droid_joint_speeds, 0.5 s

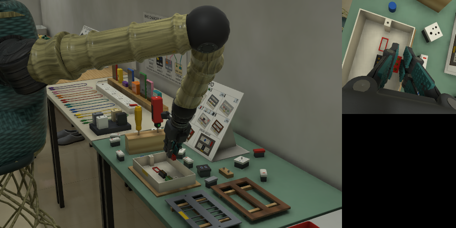R joints 116 54 29 123 -82 -23 -28, 589 -217 94, 11 46 -88, 98 -21 1, 13. Torso joints 831. Base. Camera -431 -1473 789, 60 73 -32, 77 -64 -2

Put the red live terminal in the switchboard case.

[-0.20, -0.18, 0.03, 0.09, -0.85, 0.13, 0.90, 0.94, -0.002, 0.000, 0.000, -0.002]
